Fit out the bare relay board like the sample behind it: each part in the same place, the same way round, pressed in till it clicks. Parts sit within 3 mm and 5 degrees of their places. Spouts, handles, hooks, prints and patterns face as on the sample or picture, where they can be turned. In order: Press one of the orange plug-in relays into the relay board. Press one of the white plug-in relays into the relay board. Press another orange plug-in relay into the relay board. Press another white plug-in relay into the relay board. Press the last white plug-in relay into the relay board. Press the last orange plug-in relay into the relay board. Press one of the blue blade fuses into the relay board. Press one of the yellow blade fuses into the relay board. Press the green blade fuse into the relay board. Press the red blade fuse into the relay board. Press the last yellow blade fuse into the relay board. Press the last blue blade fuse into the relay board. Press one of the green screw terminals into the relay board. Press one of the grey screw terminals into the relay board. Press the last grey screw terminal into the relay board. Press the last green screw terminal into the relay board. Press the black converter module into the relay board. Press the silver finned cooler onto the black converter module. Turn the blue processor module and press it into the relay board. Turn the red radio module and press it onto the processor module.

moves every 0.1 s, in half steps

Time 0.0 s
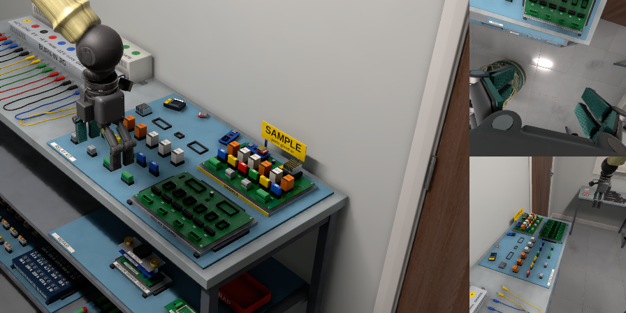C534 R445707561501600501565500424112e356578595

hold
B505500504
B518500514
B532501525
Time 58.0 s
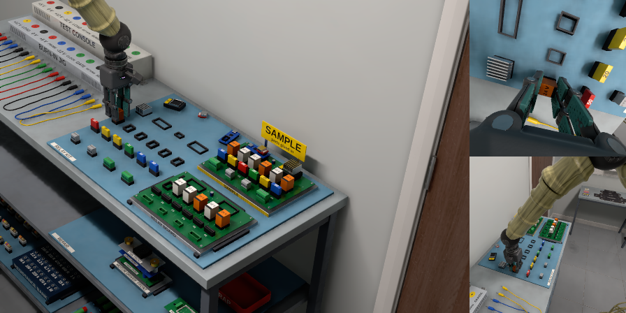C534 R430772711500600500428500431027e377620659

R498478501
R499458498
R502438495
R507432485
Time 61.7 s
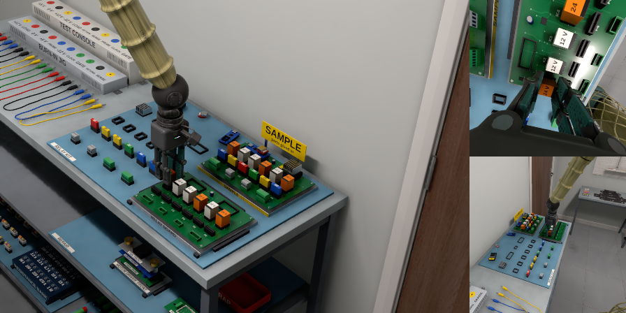C534 R473766629501600500427500431027e416606609

R496508495
R500508494
R503508497
R504510501
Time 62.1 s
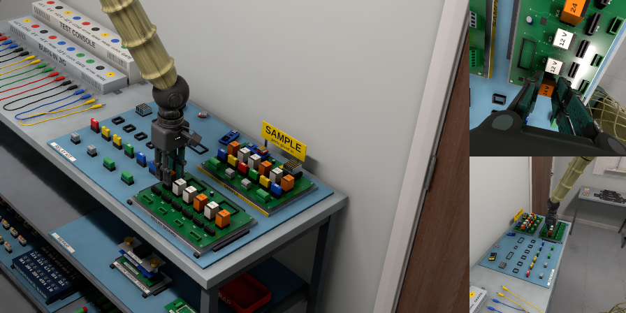C534 R474766628500600500427500431027e417606607

R503516503
R499524503
R498530501
R500532500
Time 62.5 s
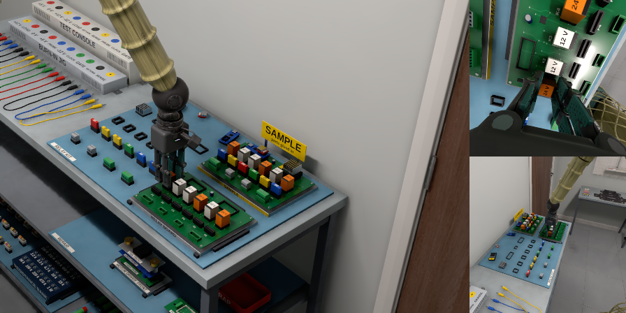C534 R474767628500600500427500431027e417607608

R500536500
R500542500
hold
hold
R500520500e510508492
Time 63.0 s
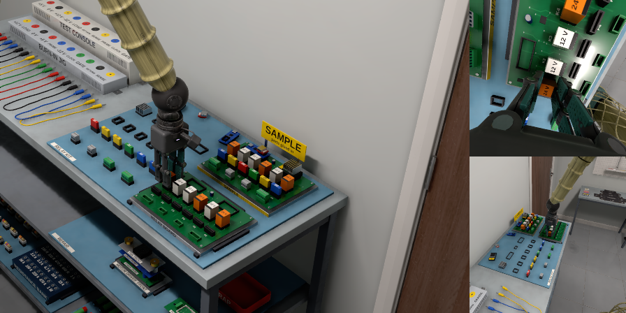C534 R474767628500600500427500431027e417607609

R500500500
R500494500
R501494502
hold
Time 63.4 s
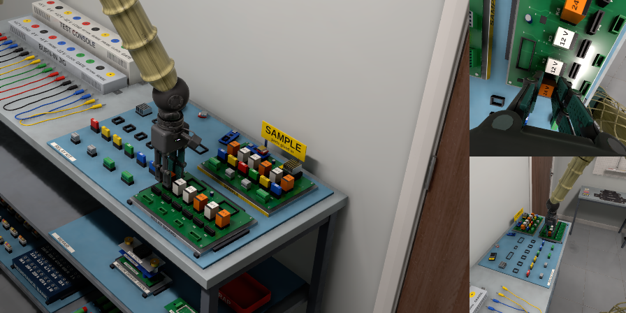C534 R474767628500600500427500431027e417606607

hold
R501494502502500499510
R501494502502500499508
hold
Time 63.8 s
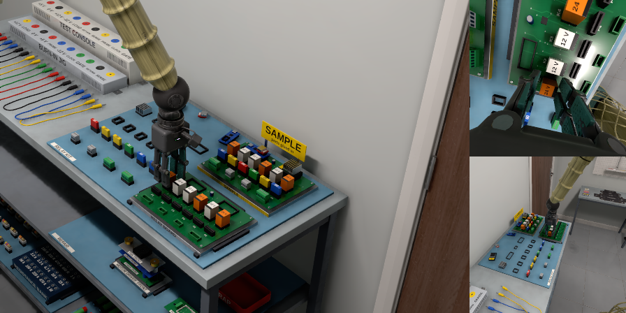C534 R474767629500600500427500431036e417606607

hold
R498492501
R498474501
R489464512
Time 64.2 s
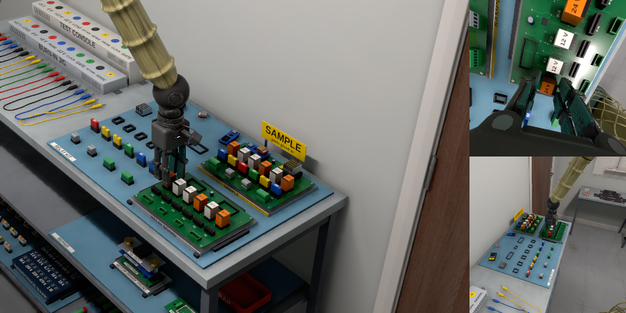C534 R474764629500600500427500431035e416604606

R478468535
R466480560498500501494
R457492576
R456502575500498500500
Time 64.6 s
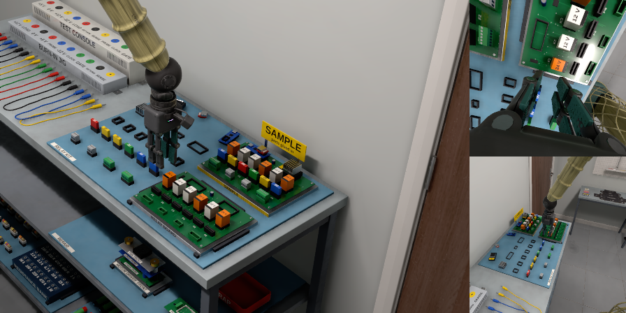C534 R467760640500600500427500431029e408601614

R463510559
R478516535
R491518516
R497516503
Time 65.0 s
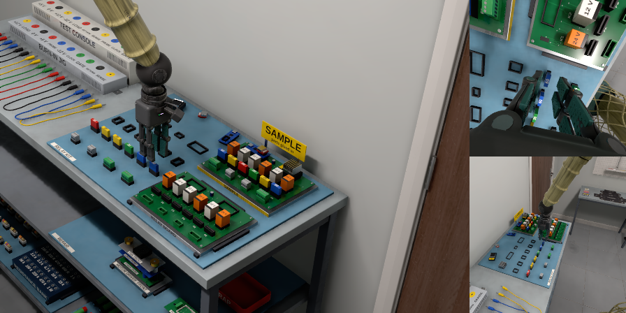C534 R462763648500600500428500431029e405603621

R500510500
R500504500
hold
hold
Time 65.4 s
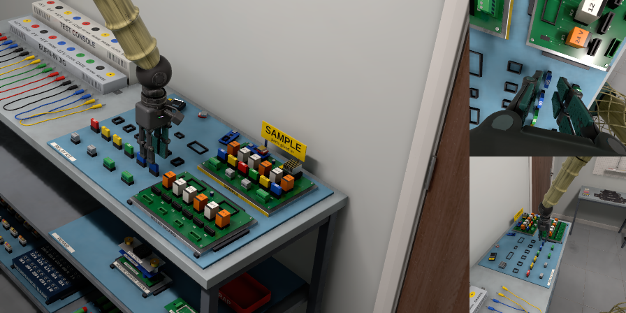C534 R462764649500600500428500431029e406604621

R498518501
R498534501500498500500
R498538501
R500530500
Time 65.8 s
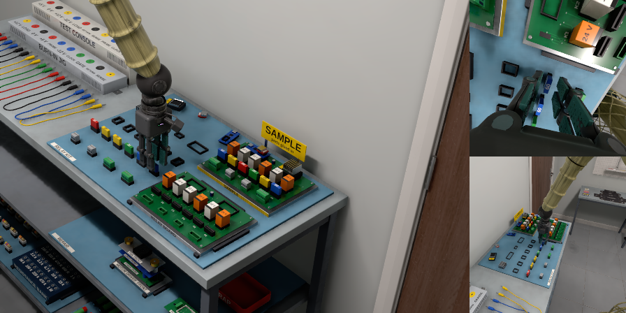C534 R462771649500600500429500430029e409608622

R500518500
R498510501
hold
hold
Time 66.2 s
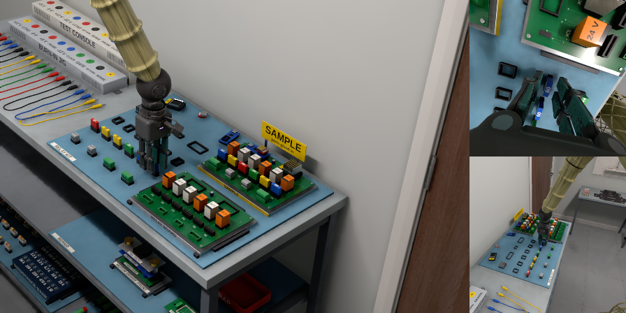C534 R462773649500600500429500430029e410610623

R500498500500500500471
hold
hold
hold
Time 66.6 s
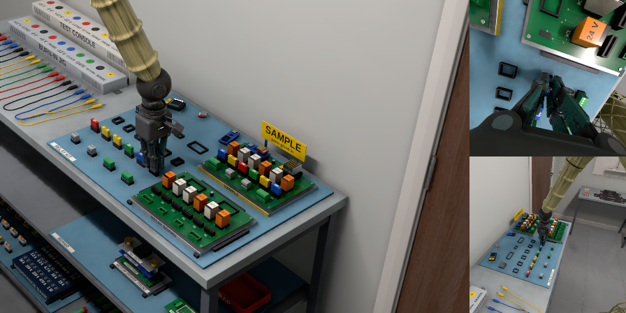C534 R462772649500600500429500430008e410610623

R500496500
R500478500
R499456498
R502438493
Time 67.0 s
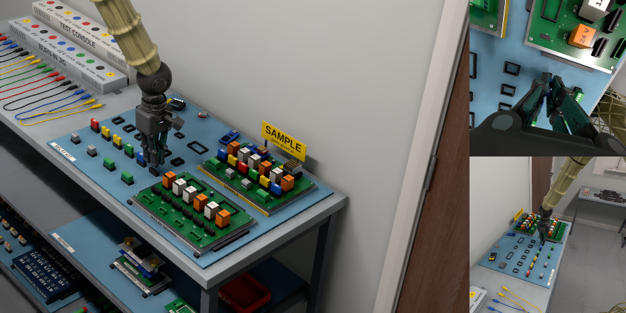C534 R462766648500600500429500430008e408607622

R507432485
R522446461e494466458
R537468436e517480445
R550488417e532492438
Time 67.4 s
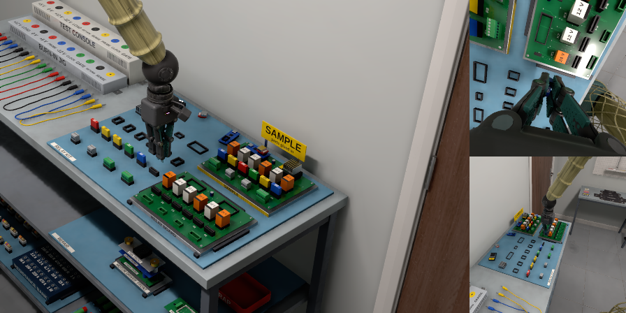C534 R468756638500600500429500430008e407599613

R555498409500502500500e538500438
R555500407e539504436
R554498405e535506437
R556500404e533508438
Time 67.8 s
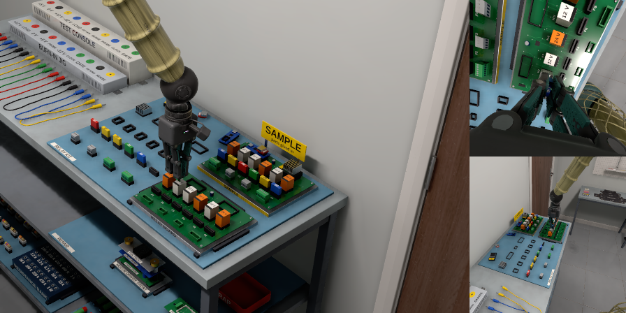C534 R480756618500600501428500431008e415600598

R556500406e534510440
R555500407e532510438
R555500407497502499500e530512439
R553500410e528514441
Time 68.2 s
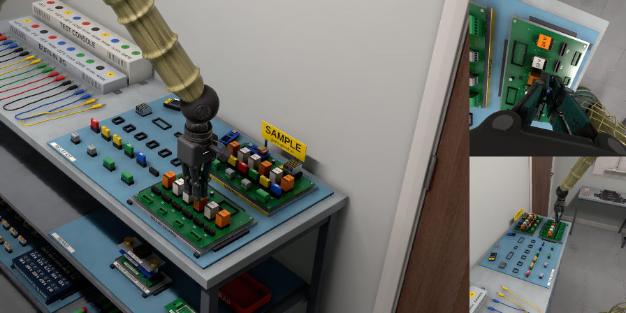C534 R492757598500600500428500431008e423602584

R548502418e526516447
R537510434e524518460
R527518455e521520474
R512520479e516518490
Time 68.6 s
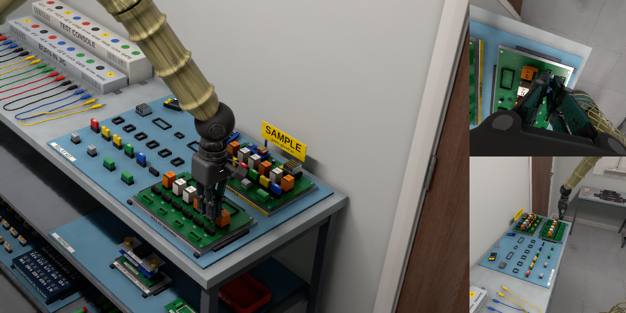C534 R500759585500600500427500431008e428606575

R502518495e511514501
R498510501e505508502
R498506501e504506501
Re502502499
